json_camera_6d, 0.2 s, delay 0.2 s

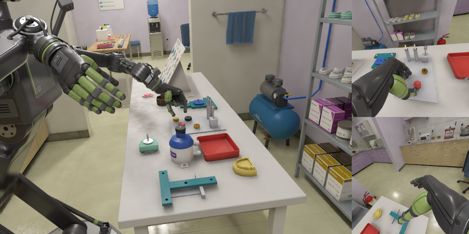R -129 -59 567, 76 47 44, 28 38 -88, 96, tips 15 -12 123, 21 106 124, 4 106 125, -13 107 122, -28 104 102. L 14 -22 1093, 29 96 4, -85 28 -45, 26, tips 15 -18 125, 15 -75 126, 6 -44 74, -10 -40 66, -21 -38 60. Base. Camera 497, -6 -91 -41
{"right": {"position": [-0.129, -0.059, 0.567], "rotation": [0.583, -0.797, -0.159, 0.277, 0.378, -0.883], "gripper": 0.096, "thumb": [0.015, -0.012, 0.123], "index": [0.021, 0.106, 0.124], "middle": [0.004, 0.106, 0.125], "ring": [-0.013, 0.107, 0.122], "little": [-0.028, 0.104, 0.102]}, "left": {"position": [0.014, -0.022, 1.093], "rotation": [0.445, -0.102, -0.890, -0.846, 0.278, -0.455], "gripper": 0.026, "thumb": [0.015, -0.018, 0.125], "index": [0.015, -0.075, 0.126], "middle": [0.006, -0.044, 0.074], "ring": [-0.010, -0.040, 0.066], "little": [-0.021, -0.038, 0.060]}, "base": [0.000, 0.000, 0.000]}

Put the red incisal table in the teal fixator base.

{"right": {"position": [-0.130, -0.060, 0.568], "rotation": [0.582, -0.797, -0.158, 0.277, 0.377, -0.884], "gripper": 0.096, "thumb": [0.015, -0.012, 0.123], "index": [0.021, 0.106, 0.124], "middle": [0.004, 0.106, 0.125], "ring": [-0.013, 0.107, 0.122], "little": [-0.028, 0.104, 0.102]}, "left": {"position": [0.014, -0.013, 1.098], "rotation": [0.442, -0.102, -0.891, -0.847, 0.278, -0.453], "gripper": 0.026, "thumb": [0.015, -0.018, 0.125], "index": [0.015, -0.075, 0.126], "middle": [0.006, -0.044, 0.073], "ring": [-0.010, -0.041, 0.066], "little": [-0.021, -0.039, 0.060]}, "base": [0.000, 0.000, 0.000]}
